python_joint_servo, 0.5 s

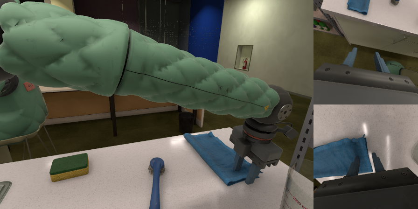R joints -53 120 34 75 120 -72 2, 816 -692 23, 0 10 -100, -1 -100 -10, 36. L joints 93 20 -85 97 -77 61 -16, 745 -212 133, -2 -59 -81, -100 3 0, 51. Torso joints 587. Camera 467 -975 360, 30 89 -34, 95 -32 1
right.servo_j([-0.933, 2.101, 0.587, 1.313, 2.087, -1.261, 0.033])
right.gripper.move(0.036)
left.servo_j([1.623, 0.347, -1.481, 1.692, -1.352, 1.057, -0.284])
left.gripper.move(0.051)
torso.move(0.587)

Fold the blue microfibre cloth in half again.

right.servo_j([-0.962, 2.094, 0.606, 1.314, 2.123, -1.242, 0.016])
right.gripper.move(0.006)
left.servo_j([1.622, 0.346, -1.481, 1.690, -1.351, 1.058, -0.285])
